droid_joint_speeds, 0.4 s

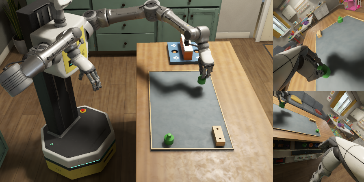R joints 94 82 -52 144 -90 99 -85, 379 -220 195, 0 0 -100, 98 -21 0, 104, tips 9 -10 133, 25 112 135, 7 113 135, -11 113 131. L joints 93 48 -89 62 118 -49 -21, 836 210 94, 1 1 -100, -69 73 0, 12, tips 16 -36 134, 26 -65 136, 7 -63 135, -11 -44 65. Torso joints 558. Base. Camera 1110 -1109 1052, -36 68 -63, 89 45 -2

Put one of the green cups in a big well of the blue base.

[0.00, 0.01, 0.00, 0.00, 0.00, -0.01, -0.01, 0.00, 0.000, 0.000, 0.000, 0.000, 0.000, 0.000, 0.000, 0.000, 0.000, 0.000, 0.000, 0.000, 0.08, 0.54, 0.03, 0.60, 0.05, -0.15, -0.17, 1.00, 0.000, -0.009, -0.005, -0.002, 0.006, -0.001, 0.001, 0.008, -0.002, 0.000, -0.005, -0.010, -0.001, 0.000, 0.000, 0.000]
